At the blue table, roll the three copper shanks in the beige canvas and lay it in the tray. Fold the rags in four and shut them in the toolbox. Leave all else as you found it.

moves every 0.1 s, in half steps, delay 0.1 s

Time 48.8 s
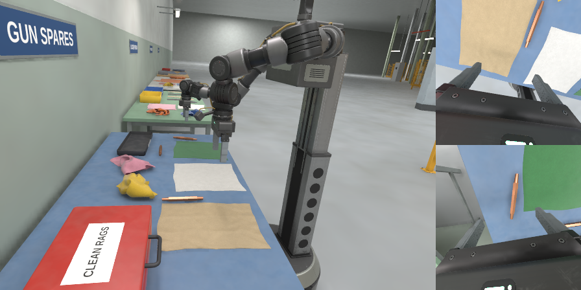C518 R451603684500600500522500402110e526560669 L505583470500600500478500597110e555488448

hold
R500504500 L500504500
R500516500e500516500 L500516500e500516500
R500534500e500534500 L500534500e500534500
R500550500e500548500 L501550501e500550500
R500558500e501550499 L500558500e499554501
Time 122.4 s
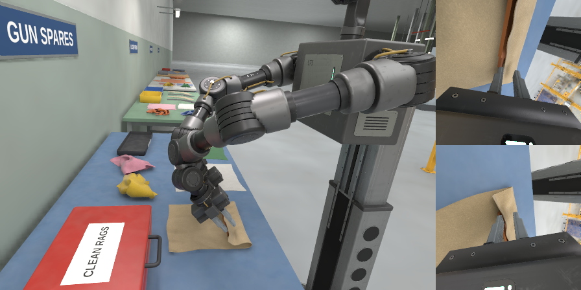C518 R512627468563577509576436510022e496534503 L516627430564577508576436510022e512532398

R490494499 L492494500e495484509
L497498500e492478506
Le490472504
R500498500500500500503 L500498500500500500503e492474506
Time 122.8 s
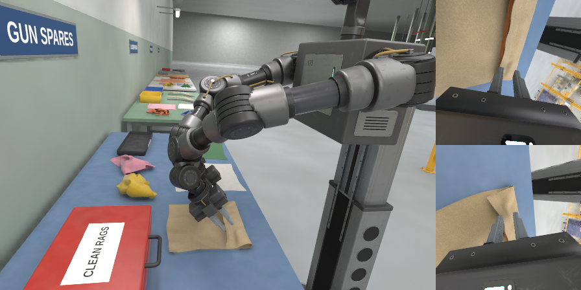C518 R511626468564577509576436510022e496533502 L515626430564577508576436510022e511528399

R494496500 L494496500
R489492500 L489492497500500500503
R484490499 L486490497
R486490497 L483490498
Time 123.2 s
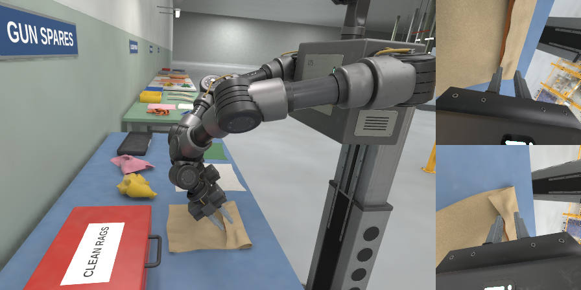C518 R508624468564577508576436510025e496532501 L513625430564577508576436510026e511526401

R489494497 L487494499
R490496499 L490496499e497490509
L496498499
hold
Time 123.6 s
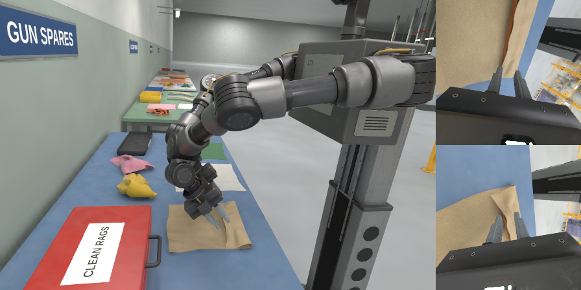C518 R507624467564577509576436510025e496531499 L511624430564577508576436510026e510524403

hold
R489500497500500508503 L489500497499500507503
R474500495498500517507 L476502496499500516506e501496482
R457502492496500527500 L459502494496500527500e501494467
R447502491496500533504 L450504491495498534506e499492458
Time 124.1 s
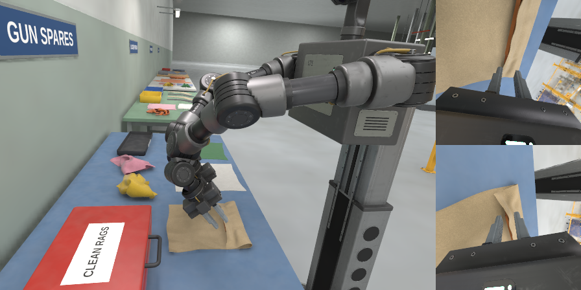C518 R504624467558581508580442511032e495529502 L508624429559581508580441510032e510523400

R442504489495500537500 L442502489495498537500e499486458
R437502487494500538504 L439502489497500538504
R437502487494500538500 L438502490495500540500
R438502490495500537500e490476516 L439504491494500538500
